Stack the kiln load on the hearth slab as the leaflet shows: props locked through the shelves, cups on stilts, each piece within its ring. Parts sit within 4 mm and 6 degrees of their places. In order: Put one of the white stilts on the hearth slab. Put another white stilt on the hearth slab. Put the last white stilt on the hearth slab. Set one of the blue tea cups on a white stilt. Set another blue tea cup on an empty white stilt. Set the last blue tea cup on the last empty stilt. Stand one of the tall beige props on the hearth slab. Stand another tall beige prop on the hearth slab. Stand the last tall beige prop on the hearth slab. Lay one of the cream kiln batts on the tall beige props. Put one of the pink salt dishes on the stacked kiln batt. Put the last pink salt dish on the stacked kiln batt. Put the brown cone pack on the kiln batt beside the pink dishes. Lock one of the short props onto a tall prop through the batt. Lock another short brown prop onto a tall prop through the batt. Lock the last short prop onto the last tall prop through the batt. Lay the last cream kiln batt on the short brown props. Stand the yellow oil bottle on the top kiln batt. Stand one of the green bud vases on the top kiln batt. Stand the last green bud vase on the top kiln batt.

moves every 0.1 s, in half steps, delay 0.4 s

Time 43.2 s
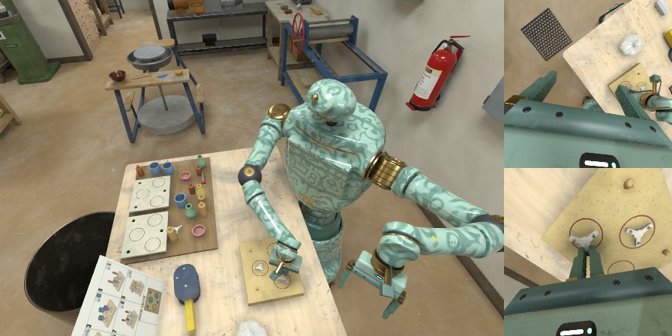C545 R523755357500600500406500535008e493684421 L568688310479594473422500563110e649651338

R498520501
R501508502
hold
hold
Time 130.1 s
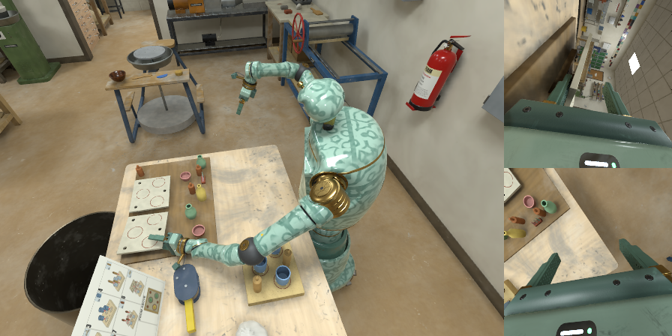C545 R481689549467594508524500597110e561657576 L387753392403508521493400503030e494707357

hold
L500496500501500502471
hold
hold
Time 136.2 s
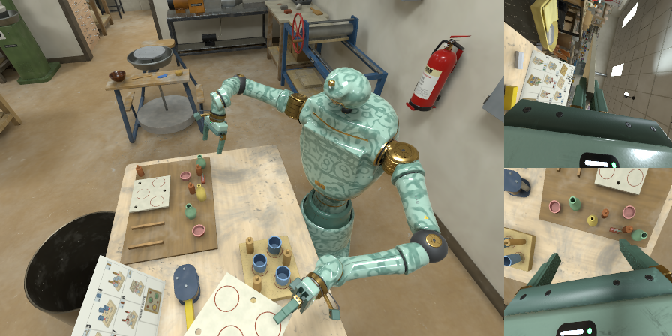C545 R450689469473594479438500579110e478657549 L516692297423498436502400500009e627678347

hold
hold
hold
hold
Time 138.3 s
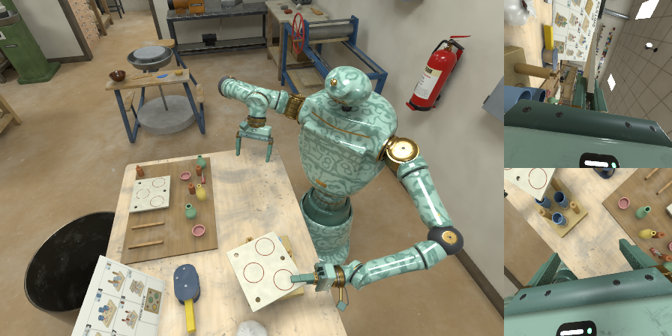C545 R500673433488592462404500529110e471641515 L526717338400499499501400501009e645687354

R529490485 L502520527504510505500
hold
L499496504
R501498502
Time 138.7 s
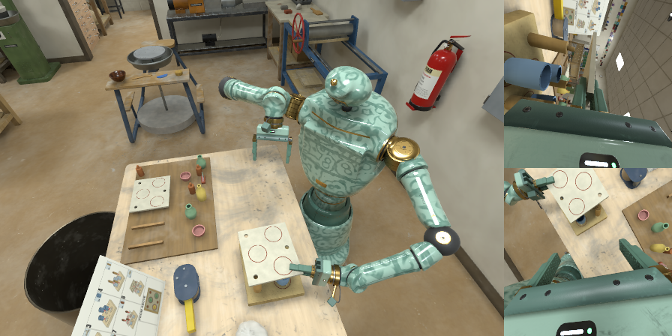C545 R514668425494591459401499514110e473636504 L527725350402500519500400502009e641687353

hold
L501494502506502505500
L502496501
L504506501505500503500
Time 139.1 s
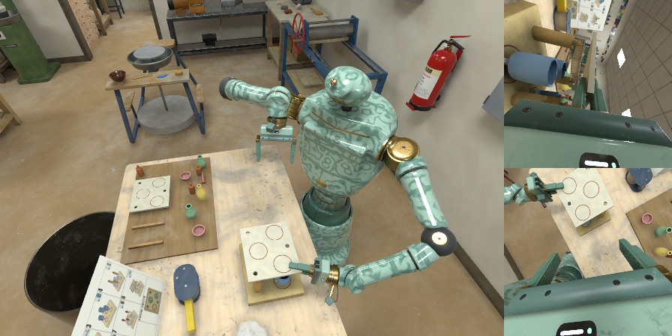C545 R516668424495590458401500512110e474635501 L527728352402500522500400502009e640688354

L506514500
L504516501
L504516501505500503500
L502514501
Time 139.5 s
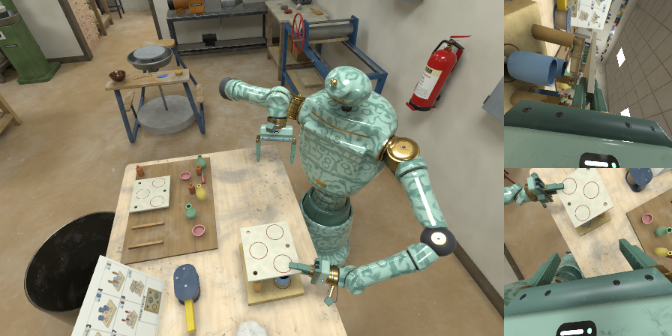C545 R516667423495590458401500512110e474635501 L528729352403500522500400500009e640689354

R501498502500498500500 L501512502
L501512502
R501498502500500500500 L501514502
L501514502
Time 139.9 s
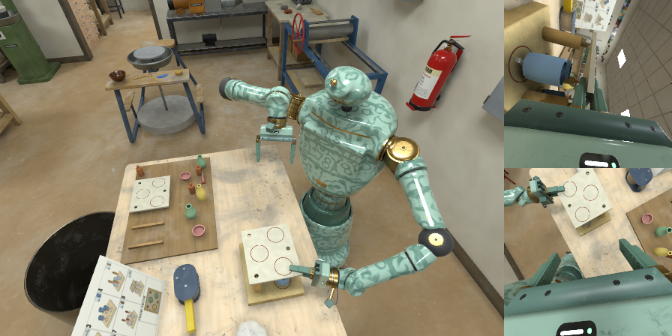C545 R516668423495590458401500512110e474635501 L528733352403501522499400499009e639690354

L501512502
L501506502
hold
hold
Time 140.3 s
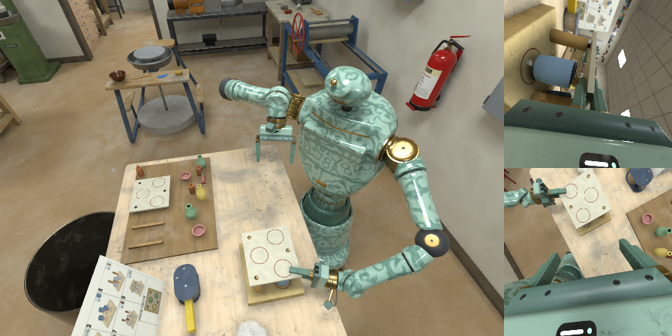C545 R516667423495591458401500511110e474635501 L528738352403501522499400499009e637693355

hold
R502500501
L501496502500500500510
L501496502500500500507
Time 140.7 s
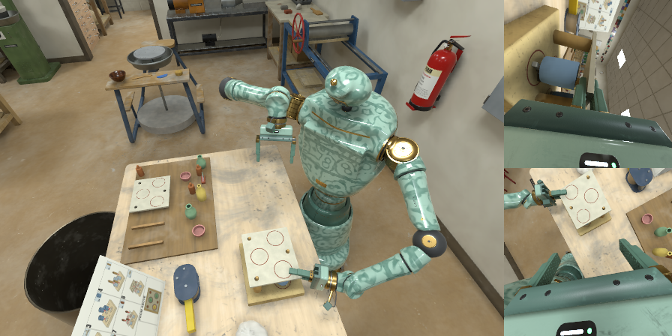C545 R516667423495591458401500511110e474635501 L528739352402500522500400500009e636694355

hold
hold
L501500502502500499500
R501498502
L506500500
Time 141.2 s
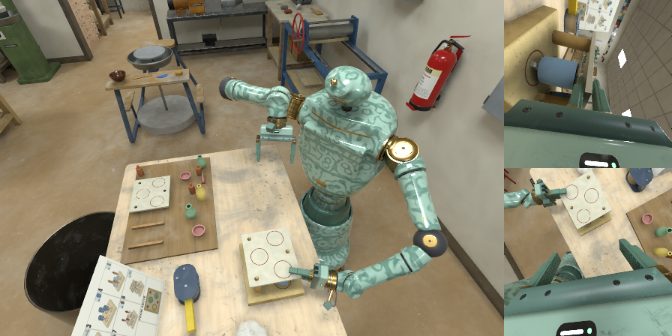C545 R516667424495591458401500511110e474635501 L528738352402501522500400500016e637694355

L520500496
L535500492
L547498490
L553500488
L553500488
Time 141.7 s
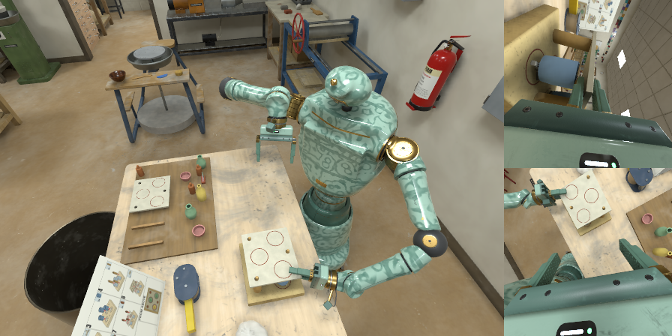C545 R516667424495591458401500511110e474635501 L529739352402501522499400499016e638694355

L547498490
L525498494
hold
hold
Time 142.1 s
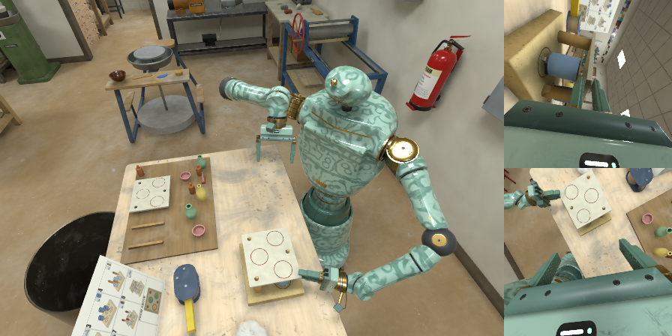C545 R516667424495591458401500511110e474635501 L539739349402501522499400499016e646691356

L500498500
hold
hold
L502500499
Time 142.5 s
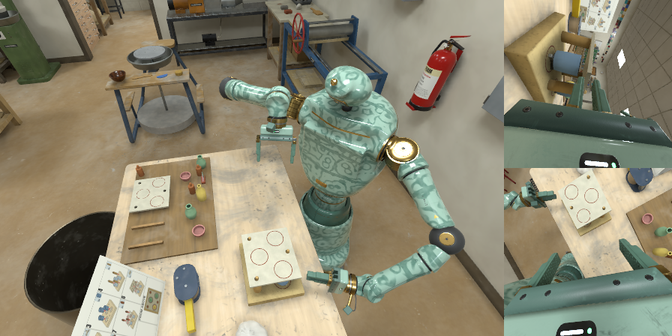C545 R516667424495591458401500511110e474635501 L544739348402501522499400499016e648691356

L501502498
L501502498
hold
hold
L501472502
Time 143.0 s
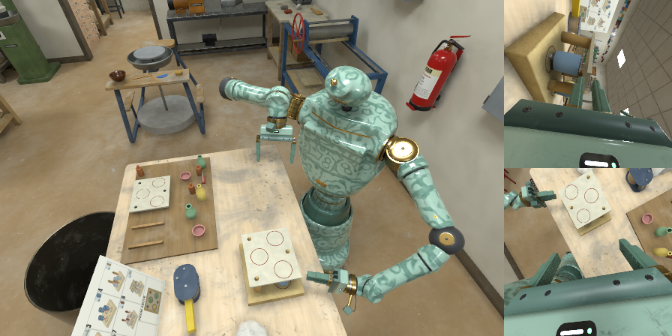C545 R516667424495591458401500511110e474635501 L544739348402501522499400499016e648691356

L501446502500500500540e517464493
L501440502500502500540
L502450501500502500540
L502470501500500500540
L501490502500500500540
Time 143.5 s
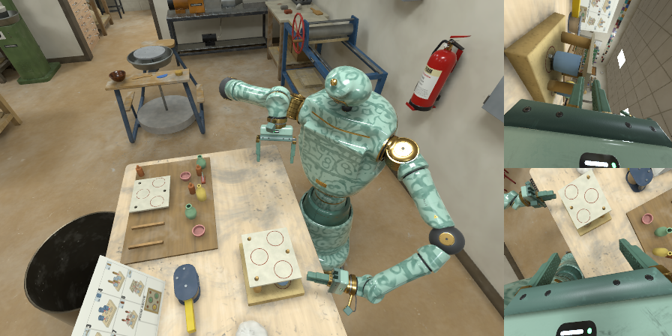C545 R516667423495591458401500511110e474635501 L544735348402501522499400499016e650687355

L500498500500500500526
hold
hold
hold
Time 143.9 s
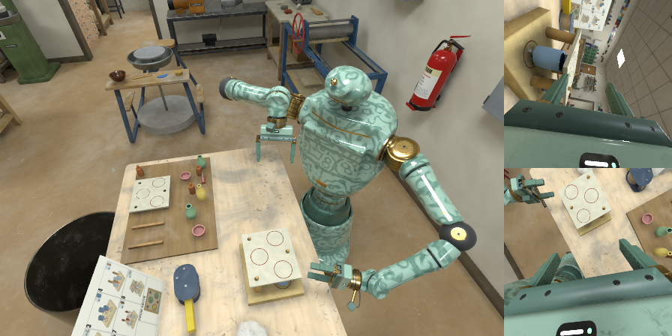C545 R516667424495591458401500511110e474635501 L544727348403501522499400499096e653683355

hold
hold
L499500502
hold
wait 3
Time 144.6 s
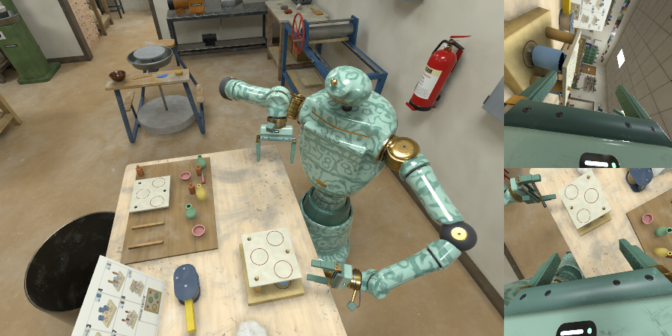C545 R516667424495591458401500511110e474635501 L544727348403501522499400499110e652683355

L498492501503500503500
L494482502508500506500
L490470503513498509500
L487456504518498511500
L486444502524498516500
L484434501531498520500
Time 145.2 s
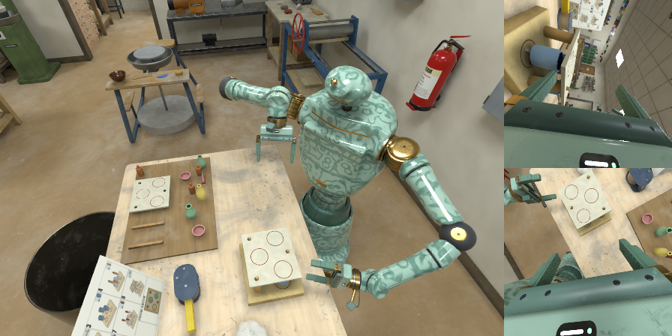C545 R516667424495591458401500511110e474635501 L544725348403498522501400496110e652683355

L484424501536500523500e493500498
L485412498541500525500e491498497
L488402495546500528500e493500498
L495396489552502533500e494504500
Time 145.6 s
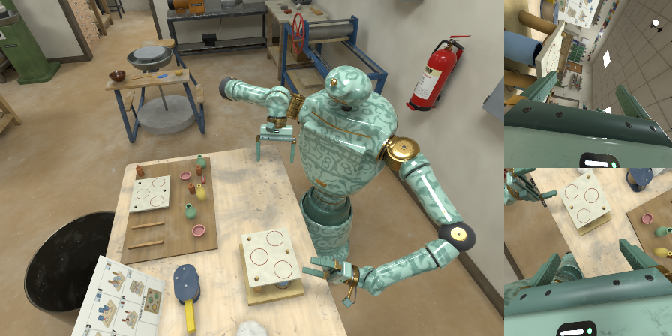C545 R516667424495591458401500511110e474635501 L540714348403483519512403478110e652684355

L499392484555504536500e494504500
L506388479560504538500e491504498
L513388473563506542500e491504498
L522392468566510545500e492506500
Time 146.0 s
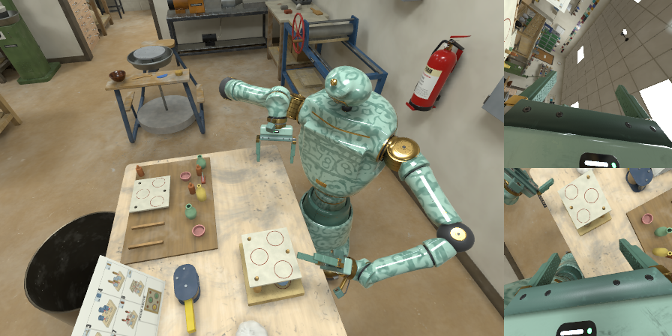C545 R516667424495591458401500511110e474635501 L537696347408462511528417452110e651684354

L528398462568512546500e492506500
L535408458569514548500e491506498
L539418455571516550500e491506498
L543432454573518549500e492506500
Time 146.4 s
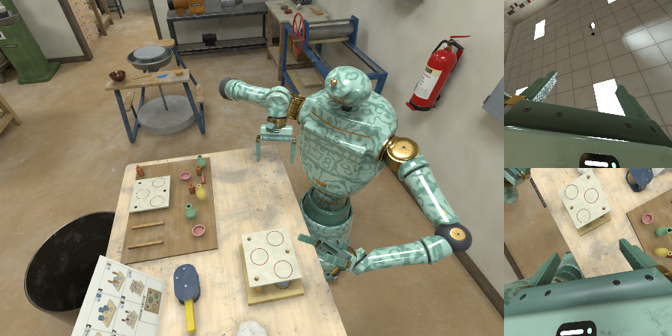C545 R516667424495591458401500511110e474635501 L539669341426434487545465418110e649684354

L543446456574520551500e492506500
L542462458574520551500e489506499
L537476464573522549500e487504500
L531490472573522547500e492506500
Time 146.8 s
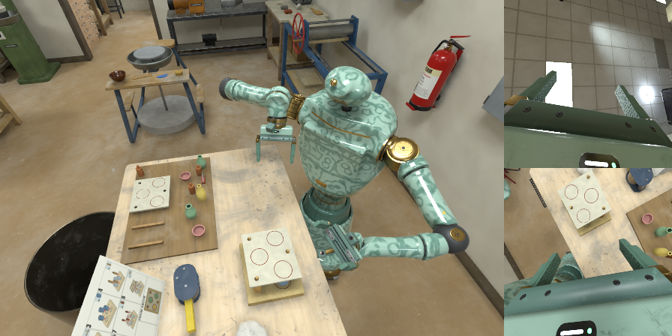C545 R516667424495591458401500511110e474635501 L547651331449426456535528411110e647685354

L526502482572522545500e490508501
L519512492569524542500e490506501
L508520506570526538500e492506500
L495526518568528532500e489500499
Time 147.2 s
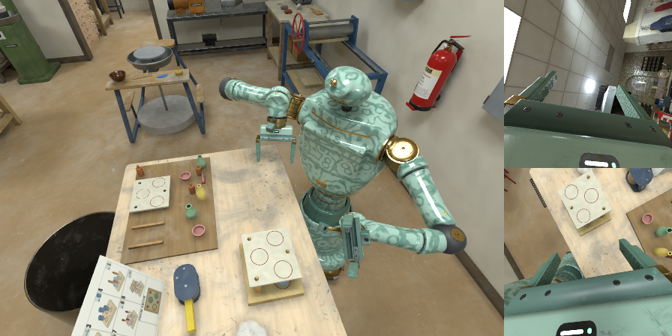C545 R516667424495591458401500511110e474635501 L554645323463440429506575434110e646686354

L484530530564528525500e489494497
L478536532562528519500e493490496
L484546524565522514500e499486496
L500558508566510510500e507484496
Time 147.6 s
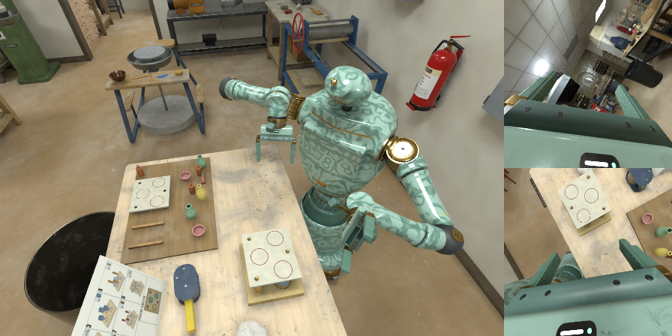C545 R516667424495591458401500511110e474635501 L557650323460476412468594489110e644687354

L520568492566496505500e514484498
L538576480565486501500e521486500
L548572479565480499500e525486501
L552566484561478501500
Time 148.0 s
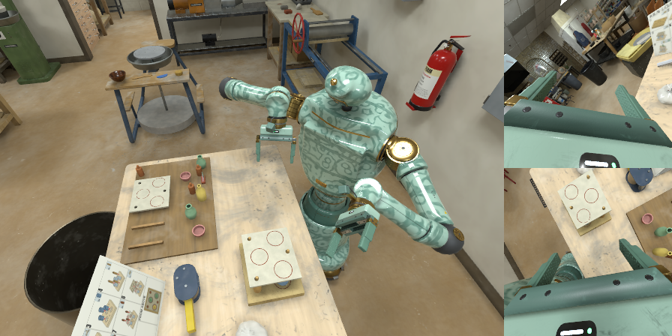C545 R516667424495591458401500511110e474635501 L554660328448513416458582538110e644684353

L552558493556476500500
L553550503554476498500e521488502
L550540508550478500500e518490503
L546532513546478499500e515490502
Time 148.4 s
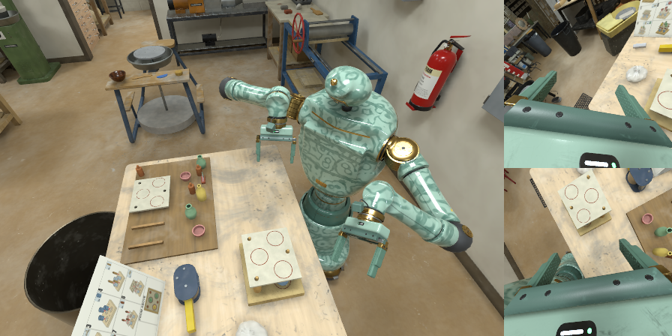C545 R516667424495591458401500511110e474635501 L564675324458550424449556565110e649681353

L543526516542480500500e513490502
L539520518537482499500e518490503
L534514517533484498500e513490502
L530508518529486500500e511492503
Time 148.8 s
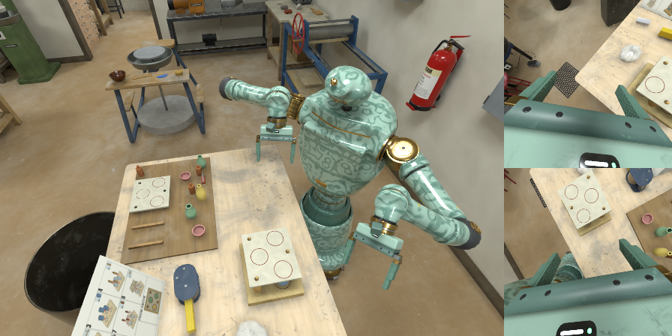C545 R516667424495591458401500511110e474635501 L574684325468573440438532572110e653680354

L526506517525488499500e511494503
L524504516520490498500e509494502
L519502513518492499500e509494502
L516500512515494500500e507496502
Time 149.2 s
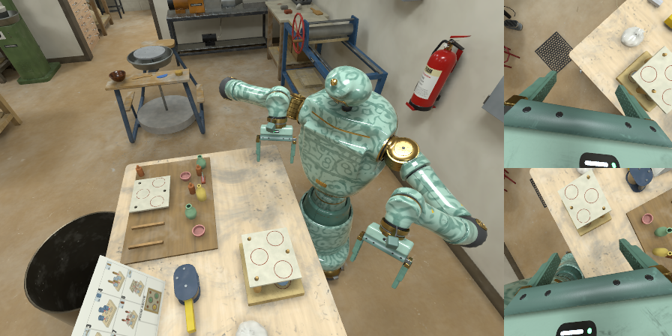C545 R516667424495591458401500511110e474635501 L582688328475587458428513569110e656677355

L513500509511494501500e505496503
L508500506508496500500e504498501
L503498503e502498499
hold
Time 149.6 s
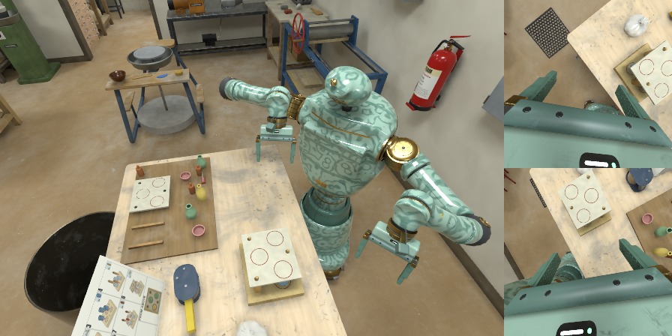C545 R516667424495591458401500511110e474635501 L587689332478593470423502564110e659676355

L501500502
hold
hold
R479514515502502499500
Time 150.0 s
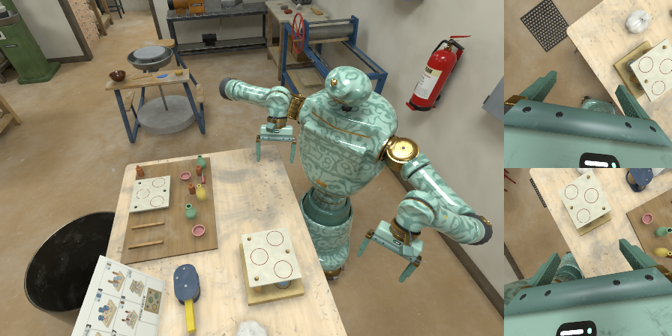C545 R516667424495591458401500511110e474635501 L588689332478594473422500563110e660676356

R456528528502504499500
R439540539502506499500
R428546547502508499494
R425550550504510499500
R425550550504510499491
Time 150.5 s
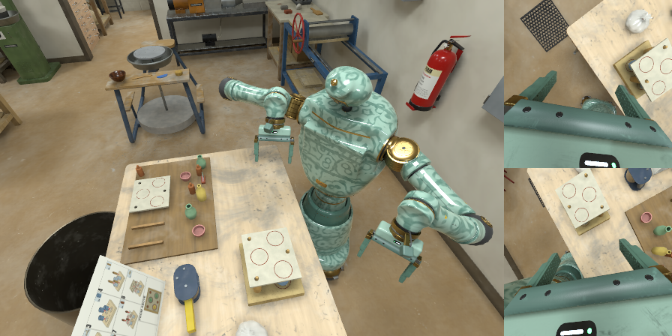C545 R513670425495591459401500512110e473637503 L588689332478594473422500563110e660676356

R423550550504508499500
R423550550504508499495
R423550550504508499500
R423552550504508501496
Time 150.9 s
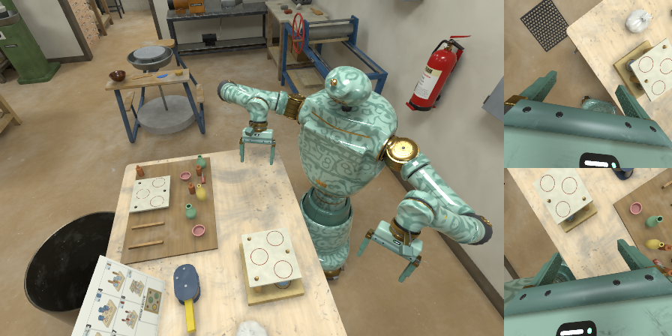C545 R495681437493592461402501519100e469650522 L588689333478594473422500563110e660676356

R425550548504510501500
R425550548504510499495
R425550550502510499500
R423550550502508501496
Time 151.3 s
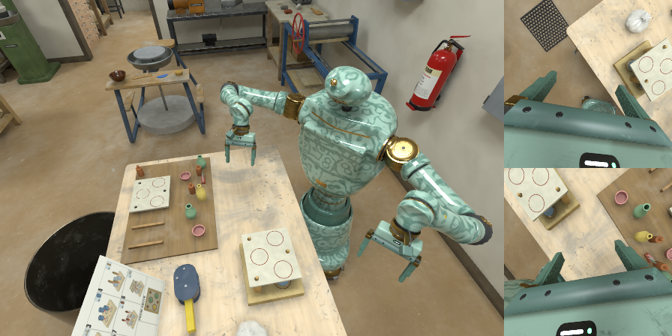C545 R478693448492593464403501525091e471659537 L588689333478594473422500563110e660676356

R423550548504508501500
R423550548504510499500
R425550550502510499500
R423550550502508499500
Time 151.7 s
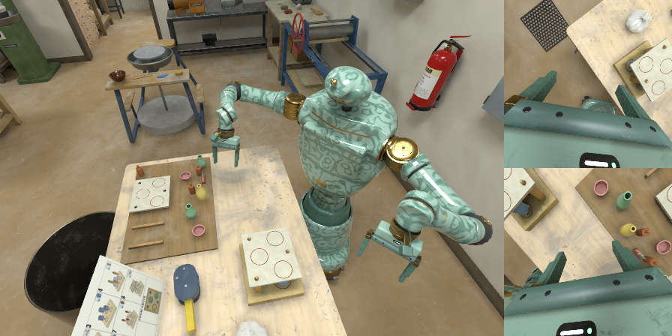C545 R461704459490594467405501531082e476664548 L588689333478594473422500563110e660676356

R423550550502508501500
R423550548502510501500
R424550546504510499500
R425550548504508499500
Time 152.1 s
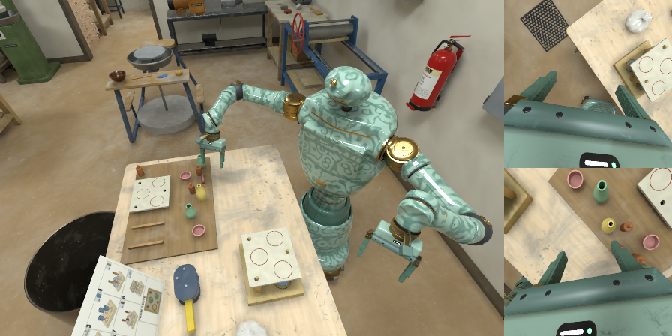C545 R444716470490595470407502537082e478667553 L588689333478594473422500563110e660676356

R425550548502508501500
R425550548502510501500e487506479
R428556545502510501500
R430560540502508501500
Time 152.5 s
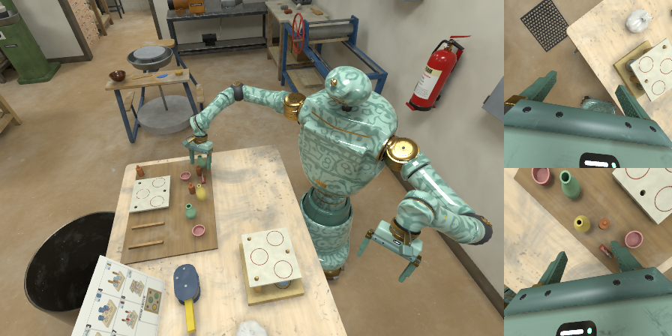C545 R429726479489596473409501542082e478668553 L588689333478594473422500563110e660676356

R438570535502508499500
R445572531502508501500
R457560525
R472542517501504502500
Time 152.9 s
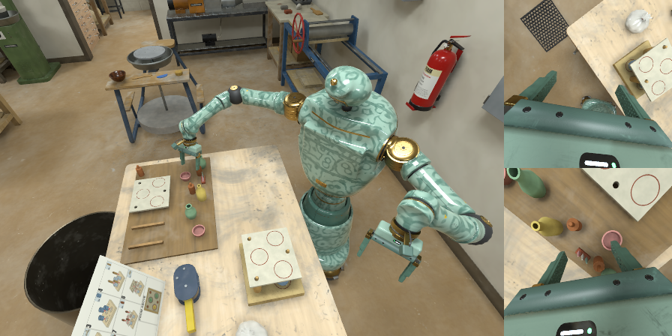C545 R411740491487596476412501548082e475672546 L588689333478594473422500563110e660676356

R485522507
hold
hold
R499498498500500500500
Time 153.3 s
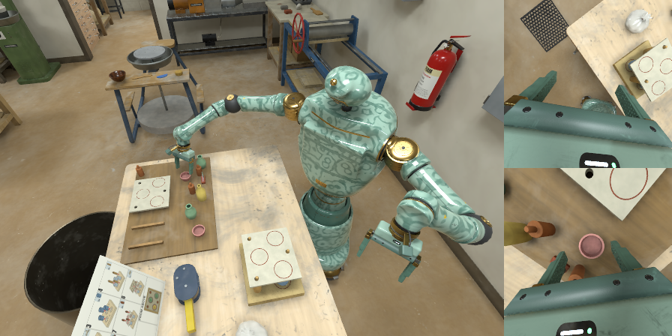C545 R401753498487597478414500552082e472678537 L588689333478594473422500563110e660676356

hold
hold
hold
hold
